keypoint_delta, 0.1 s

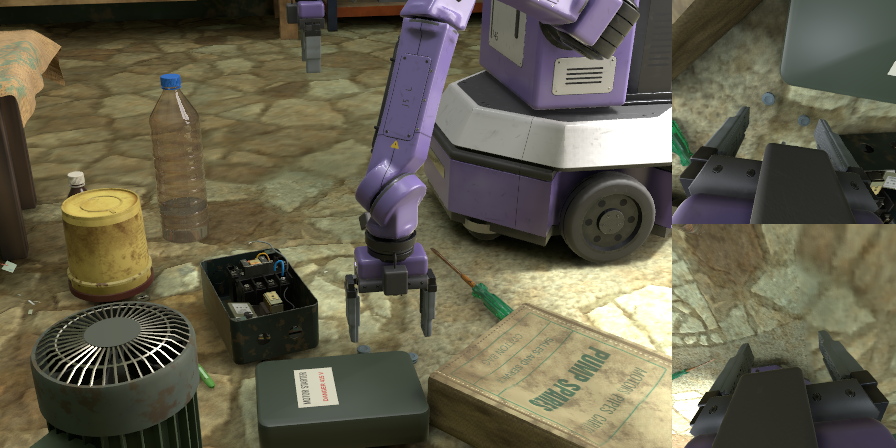R -56 377 1627, 0 100 0, -12 0 99, 94. L 70 614 983, 1 100 0, -99 1 -11, 94. Camera 661, -1 42 91, 100 1 0

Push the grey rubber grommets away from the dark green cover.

R500500500 L497506497497499499497502498
